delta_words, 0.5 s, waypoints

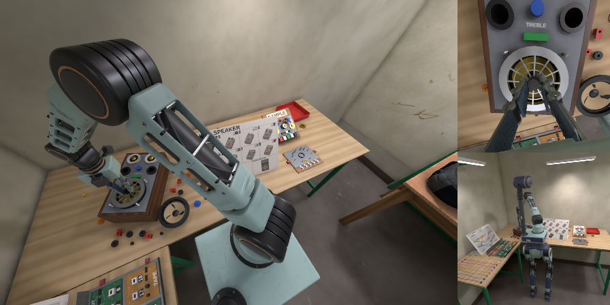R -431 594 268, 0 100 0, 94 0 34, 23. Base. Head -24 52. Camera 1548, 0 79 61, 100 0 0

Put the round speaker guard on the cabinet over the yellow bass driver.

R down 7 tipaway 0 close 10 B500500500 E500500
